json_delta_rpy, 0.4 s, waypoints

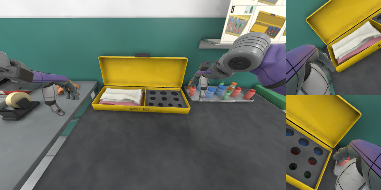R 551 -247 158, 0 0 -100, 100 -10 0, 96, tips 15 -12 123, 24 106 124, 6 106 125, -10 40 66. L 434 252 192, 0 0 -100, -100 1 0, 60, tips 15 -9 124, 21 -84 125, 4 -84 125, -13 -85 121. Base. Head 0 38. Camera 196 0 416, 79 0 -62, 0 -100 0

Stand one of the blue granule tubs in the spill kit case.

{"right": {"position": {"x": -0.2, "y": 0.1, "z": 0.2}, "thumb": {"thumb_x": 0.2, "thumb_y": -0.6, "thumb_z": -0.1}, "index": {"index_x": -0.2, "index_y": 0.3, "index_z": 0.0}, "middle": {"middle_x": -0.7, "middle_y": 0.0, "middle_z": 0.0}, "ring": {"ring_x": -0.2, "ring_y": -0.3, "ring_z": 0.7}}, "left": {"position": {"x": -0.2, "y": 0.1, "z": 0.1}, "grip": 0.63, "thumb": {"thumb_x": 0.0, "thumb_y": 0.2, "thumb_z": 0.0}, "index": {"index_x": 0.0, "index_y": -0.2, "index_z": 0.0}, "middle": {"middle_x": 0.0, "middle_y": -0.2, "middle_z": 0.0}, "ring": {"ring_x": 0.0, "ring_y": -0.2, "ring_z": 0.0}}, "base": {"forward": 17.3, "left": -67.0, "turn_left": -0.2}}
